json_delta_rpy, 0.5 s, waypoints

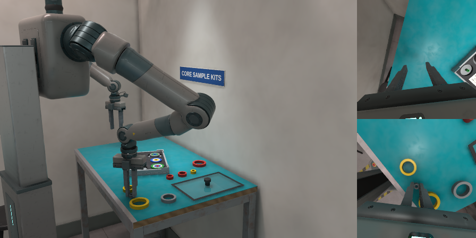R 227 -203 18, 0 0 -100, 58 -82 0, 18. L 542 421 129, 0 0 -100, 26 -97 0, 64. Camera -435 -1243 612, 65 73 -22, 74 -67 -1

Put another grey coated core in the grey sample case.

{"right": {"position": {"x": 18.1, "y": 19.2, "z": 51.8}, "rotation": {"roll": 0.1, "pitch": 0.0, "yaw": -1.0}, "grip": 0.00}, "left": {"position": {"x": -0.2, "y": -0.1, "z": 0.2}}}
